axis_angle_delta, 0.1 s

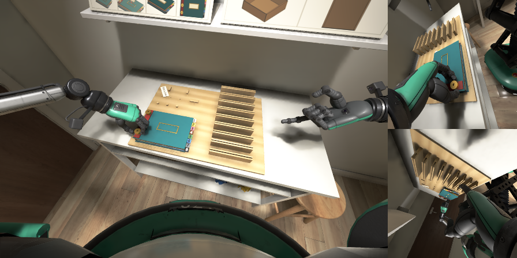R 401 -306 239, 32 91 27, -7 31 -95, 56, tips 17 21 106, 26 143 97, 6 40 64, -10 38 59, -21 38 54. L 395 235 68, -2 1 -100, -12 99 1, 27, tips 15 -26 124, 24 -67 125, 6 -68 125, -10 -41 60, -22 -40 54. Base. Head 1 52. Camera 103 2 526, 55 1 -83, 2 -100 0

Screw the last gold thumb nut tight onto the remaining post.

right position: 0.0 0.0 0.0; rotation: -0.59 0.62 -0.52 0.2; gripper: 5.6; index: 0.0 -0.1 0.0; middle: 0.0 0.0 0.1; ring: 0.0 0.0 0.0; little: 0.1 0.0 0.0
left position: 0.0 0.0 0.1; rotation: 0.00 -0.02 1.00 22.5; gripper: 2.8; thumb: 0.0 0.1 0.0; index: 0.0 0.1 0.0; middle: 0.0 0.0 0.0; ring: 0.0 0.0 0.2; little: 0.1 0.0 0.2
base: 0.0 0.0 0.0
head: 0.1 -0.1
